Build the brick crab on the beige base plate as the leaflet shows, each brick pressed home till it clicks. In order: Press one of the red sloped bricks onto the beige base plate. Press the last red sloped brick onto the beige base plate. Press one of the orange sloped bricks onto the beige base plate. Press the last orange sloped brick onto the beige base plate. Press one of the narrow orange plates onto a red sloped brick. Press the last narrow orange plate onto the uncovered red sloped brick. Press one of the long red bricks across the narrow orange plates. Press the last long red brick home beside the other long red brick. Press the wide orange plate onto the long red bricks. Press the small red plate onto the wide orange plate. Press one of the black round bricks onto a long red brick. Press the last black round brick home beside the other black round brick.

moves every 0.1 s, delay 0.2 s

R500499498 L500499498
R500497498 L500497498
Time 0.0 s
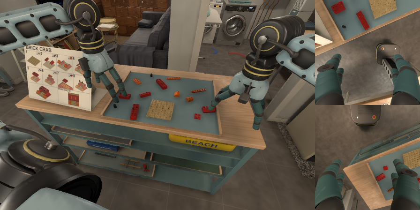C545 R555581323500600500418500558112t519434631i519566631m481566631r481434631e584540253 L453575345500600500582500442112t519566631i519434631m481434631r481566631e394531298 E535544

R500490498e499491501 L500490498e500492501
R500481499e499482501 L500481498e500482501
R500472499e499473501 L500472498e501473501
R500466498e498469501 L500466498e501470502
R501464498e498468501 L500464498e501470502
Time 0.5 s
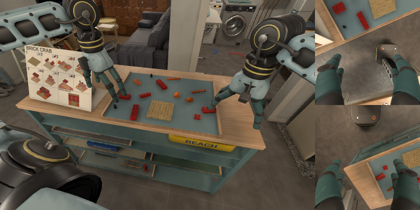C545 R555580322500600500418500558112t519434631i519566631m481566631r481434631e584540253 L453574345500600500582500442112t519566631i519434631m481434631r481566631e394531298 E535544

R501466498e498468501 L500466499e501470502
R500469498e499470501 L501469499e501471502
R500475498e500473501 L501474499e500472501
R500483498e500480501 L500482498e500478500
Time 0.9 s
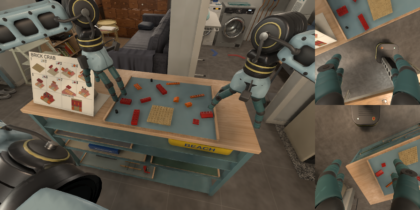C545 R555579323500600500418500558112t519434631i519566631m481566631r481434631e584540253 L453573345500600500582500442112t519566631i519434631m481434631r481566631e394531298 E535544

L500491498
hold
hold
hold
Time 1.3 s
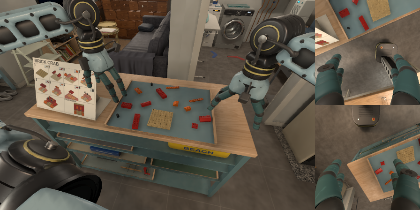C545 R555581322500600500418500558112t519434631i519566631m481566631r481434631e584540253 L453574345500600500582500442112t519566631i519434631m481434631r481566631e394531298 E535544

B503502503
B509508509
B519516519
B529524528
R498501505 B537531536
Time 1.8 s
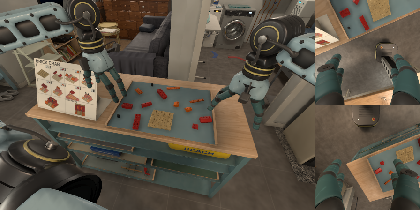C545 R555580323500600500418500558112t519434631i519566631m481566631r481434631e584540254 L453574345500600500582500442112t519566631i519434631m481434631r481566631e394531299 E535544

B543537543
B548542548
B551545552
B552546553
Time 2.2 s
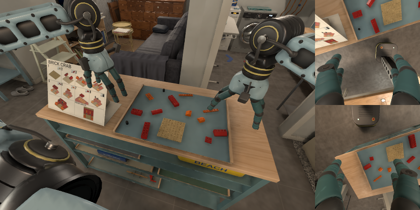C545 R555581323500600500418500558112t519434631i519566631m481566631r481434631e583540254 L453574345500600500582500442112t519566631i519434631m481434631r481566631e394531299 E535544

B551546552
B549543549
B545539545
B539533540
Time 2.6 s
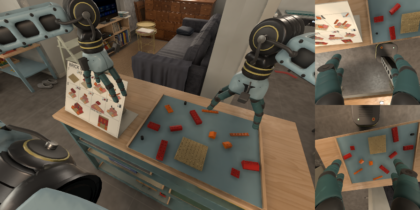C545 R555581323500600500418500558112t519434631i519566631m481566631r481434631e584540253 L453574345500600500582500442112t519566631i519434631m481434631r481566631e394531297 E535544

B531527532
B522519523
B513511513
hold
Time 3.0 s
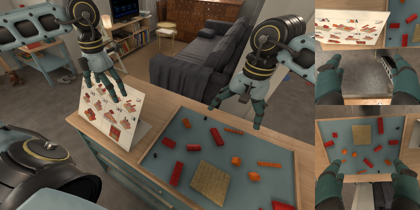C545 R555581322500600499418500558112t519434631i519566631m481566631r481434631e585540251 L453575344500600499582500442112t519566631i519434631m481434631r481566631e394531296 E535544

hold
hold
hold
hold
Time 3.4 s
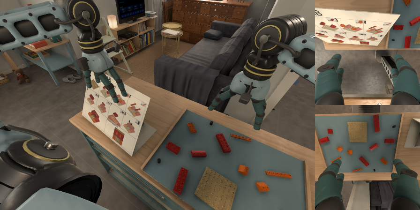C545 R555580322500600500418500558112t519434631i519566631m481566631r481434631e585540252 L453574344500600500582500442112t519566631i519434631m481434631r481566631e394531297 E535544

hold
hold
hold
hold
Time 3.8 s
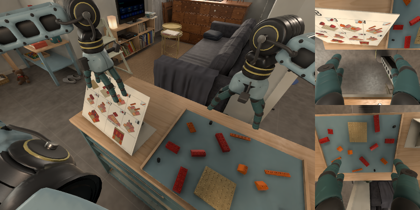C545 R555581323500600499418500558112t519434631i519566631m481566631r481434631e584540253 L453575345500600500582500442112t519566631i519434631m481434631r481566631e394531298 E535544

E494502
E473510
E440521
E405534
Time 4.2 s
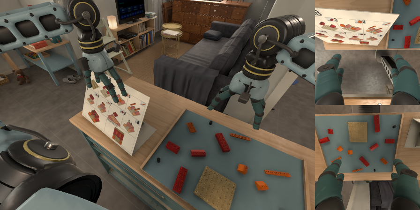C545 R555580323500600500418500557112t519434631i519566631m481566631r481434631e584540254 L453574345500600500582500442112t519566631i519434631m481434631r481566631e394531298 E534544

E376543
E361549
E361549
E377543
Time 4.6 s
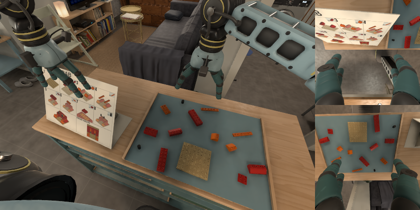C551 R523578338500600500404500530112t519434631i519566631m481566631r481434631e572538281 L419572327500600500595500470112t519566631i519434631m481434631r481566631e378529264 E517550

E408532
E445519
hold
hold
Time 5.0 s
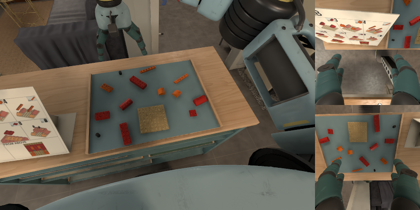C562 R465575339500600500403500477112t519434631i519566631m481566631r481434631e536534315 L380569278500600500597500523112t519566631i519434631m481434631r481566631e376525202 E486561

hold
hold
hold
hold
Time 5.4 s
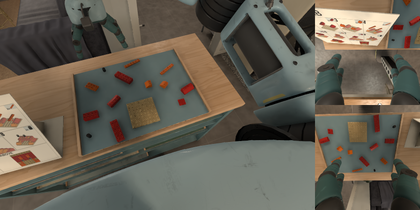C564 R455574337500600500405500468112t519434631i519566631m481566631r481434631e528534319 L377568268500600500595500532112t519566631i519434631m481434631r481566631e380525192 E481563

R509500501t500508500i500492500m500492500r500508500 L506506497500499500500t500492500i500508500m500508500r500492500
R518500503500499500500t500512500i500488500m500488500r500512500 L513514494499497500500t500488500i500512500m500512500r500488500
R533501506500497500500t500511500 L524527492498495500500t500488500i500512500m500512500r500488500
R547502509500496500500t500511499i500489499m500489499r500511499 L534537492498493499500t500490500i500511500m500511500r500489500
R561504512500495500500t500511500i500489500m500489500r500511500 L544548497497491499500t500496501i500506501m500506501r500494501
R568506513500495500500t500504500i500498500m500498500r500502500 L550554502497490498500t500486501i500521501m500521501r500479501
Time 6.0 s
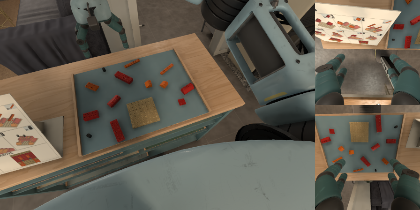C564 R459574338500600500406500467095t519445631i519556632m481556632r481444632e533534321 L380572267500600499594500534096t519555631i519444631m481444631r481556631e381524191 E481563

R565509513500496500500t500508501i500487501m500487501r500513501 L549552507497490498500t500498500i500504500m500504500r500496500
R557511511499496499500t500503500i500496500m500496500r500504500 L543545510498491498500t500488500i500519500m500519500r500481500
R550511510499496499500 L538539512498493498500t500505499i500493499m500493499r500507499
R546512509499496499500t500504499i500494499m500494499r500506499 L534536514499493498500t500504499i500493499m500493499r500507499e482610539
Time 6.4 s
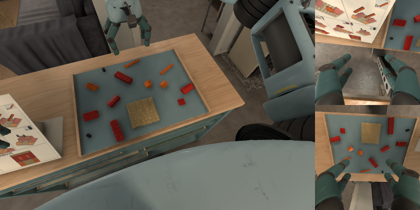C564 R478576342499600501407500462079t519453631i519548632m481548632r481452632e551536324 L393588267502600495590501543071t519545632i519458633m481458633r481542633e377527194 E481563

R543514508t500515499i500478498m500478498r500522498 L532534517499492498500e493620543
R542515508500497499500t500499500i500500499m500500499r500500499 L532532519499492499500e503599543
R543518508500497500500t500496500i500505500m500505500r500495500 L535532524498493500500e508566547
R550526510500495500500 L541536532498492499500e511546553
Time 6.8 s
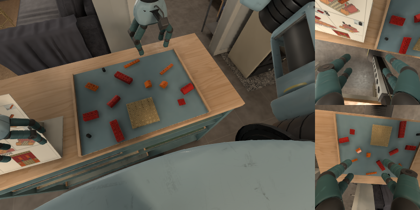C564 R493580345500600500409500458062t519460631i519539631m481539631r481461631e566540322 L405601271505600493586499551079t519548631i519453632m481453632r481547632e371555205 E481563

R556536511500495500500 L546540542498491499500e513534561
R558546512500494499500 L548542550497489498500e518530566
R554553510500495499500 L547541556498489498500e526529567
R546560509500494500500 L545539560498488498500
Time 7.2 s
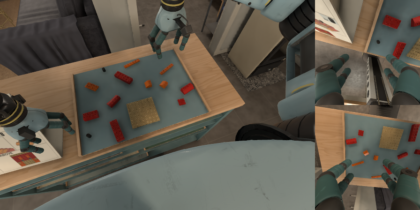C564 R508588348500600500411500454069t519457631i519542631m481542631r481458631e579544318 L417612280507599491581500559082t519549631i519451631m481451631r481549631e374574221 E481563

R538564507500494500500 L543536563498488498500
R530569505500494500500 L541533566498488497500
R523570503500494500500 L539530566499489497500
R515566502501495500500 L534526562500490497500
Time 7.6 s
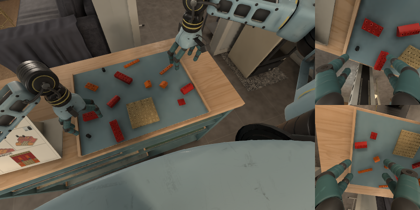C564 R524606351499600500414499449070t519457631i519543631m481543631r481457631e590550312 L432625299510599488573501569082t519549631i519451631m481451631r481549631e384584243 E481563

R510557500501496500500 L528521554500491498500
R505543499501497500500 L520515542500492498500
R502530498 L512510529
R499516498 L506505516
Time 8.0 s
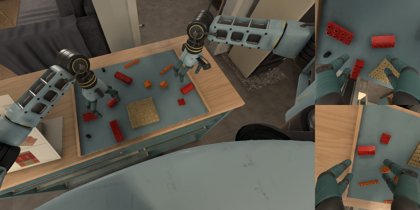C564 R530628352500600499417499444070t519457631i519543631m481543631r481457631e592557309 L444634319514598486564501576082t519549631i519451631m481451631r481549631e399587259 E481563

hold
hold
hold
R500499499
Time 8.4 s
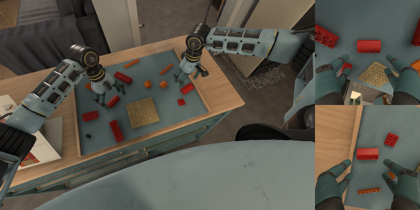C564 R530636352500600500418500442070t519457631i519543631m481543631r481457631e591559309 L447637326516598486561501579082t519549631i519451631m481451631r481549631e405586265 E481563

hold
hold
hold
hold
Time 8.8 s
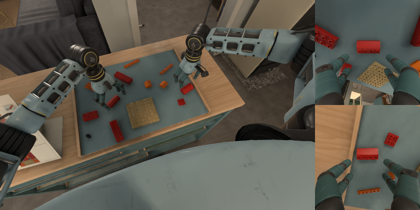C564 R530636352500600500418500442070t519457631i519543631m481543631r481457631e591559309 L447637327516598487561501579082t519549631i519451631m481451631r481549631e405586265 E481563

hold
hold
R499498498 L499499498
hold
hold
R499499498 L499499498
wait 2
L498506501501499500500
L498513503
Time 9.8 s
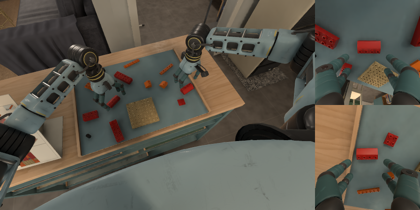C564 R530636352500600500418500442070t519457631i519543631m481543631r481457631e591559309 L447637327516598487561500579082t519549631i519451631m481451631r481549631e404586265 E481563

L498518503
L499518502500499499500
L499515500
L499512499
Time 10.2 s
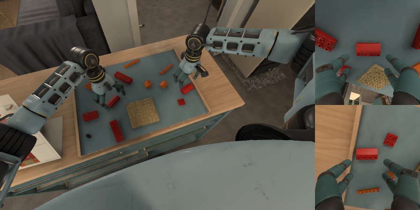C564 R530636352500600500418500442070t519457631i519543631m481543631r481457631e591559309 L447640327516598488560500580082t519549631i519451631m481451631r481549631e405587265 E481563

L500508499
L500506499
hold
hold
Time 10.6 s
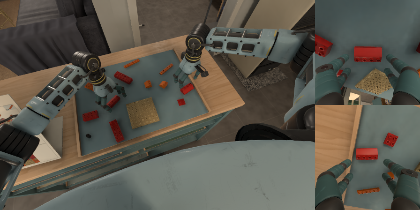C564 R530636352500600500418500442070t519457631i519543631m481543631r481457631e591559309 L447645328517598487560500580082t519549631i519451631m481451631r481549631e406588264 E481563

hold
hold
L499500498t500488500i500511500m500511500r500489500
L499501498
Lt500488500i500511500m500511500r500489500
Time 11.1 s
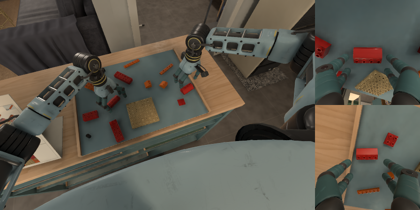C564 R530636352500600500418500442070t519457631i519543631m481543631r481457631e591559309 L447646328517598488560500580082t519549631i519451631m481451631r481549631e406588264 E481563

Lt500488500i500511500m500511500r500489500
Lt500499500i500502500m500511500r500489500
Lt500501500i500499500m500512500r500488500
L500498499m500512500r500488500
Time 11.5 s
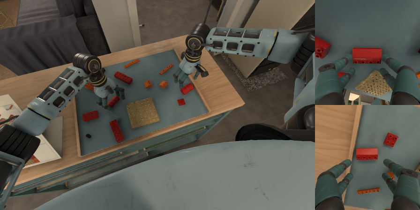C564 R530636352500600500418500442070t519457631i519543631m481543631r481457631e591559309 L447646328517598488560500580060t519536631i519460632m481464632r481536632e406589264 E481563

L500496499m500513500r500487500
L500490499t500489498i500516498m500513496r500487496
L501484498500498500500t500476495i500534492m500527488r500473488
L509476494500490500500t500468490i500546483m500534479r500466479
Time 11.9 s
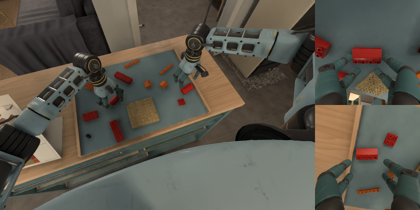C564 R530636352500600500418500442070t519457631i519543631m481543631r481457631e591559309 L447645328517598488560500580062t519538631i519459631m481478632r481522632e406588264 E481563

L518472490500480500500t500470491m500527484r500473484
L527476485500467500500t500468490i500548482m500519489r500481489e500511491
L533483482500457500500t500469491e504517487
L537490481500451500500e508521485
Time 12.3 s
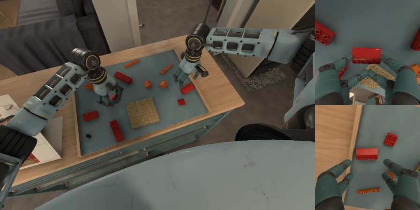C564 R530636352500600500418500442070t519457631i519543631m481543631r481457631e591559309 L450638326518598490549500587057t519534630i519461631m481495624r481505624e405588264 E481563

L538495481500449499500e511522485
L537502482500453499500
L534507483500461499500
L525512487500474499500
